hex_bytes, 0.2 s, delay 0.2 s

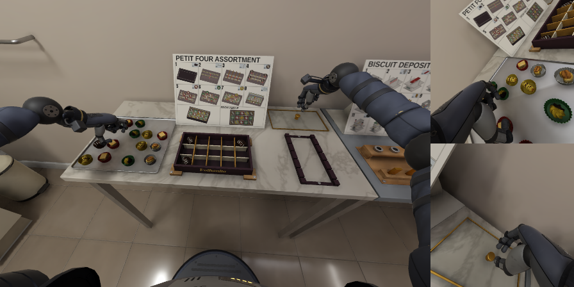R 404 409 596, 0 100 1, 7 -1 100, 14, tips 15 32 124, 24 62 125, 7 61 125, -10 40 66, -21 39 59. L -389 435 424, 2 100 2, -51 3 -86, 29, tips 16 -17 107, 16 -77 108, 6 -44 74, -10 -40 66, -22 -39 60. Base. Head 2 48. Camera 486, 0 74 67, 100 0 0

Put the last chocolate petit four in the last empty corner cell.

800800800800800800DA98008008008008008008008008008008008008008008006A98CE8727E77FA7EDB37800800800800800800800800800800800800800800800800800800800800
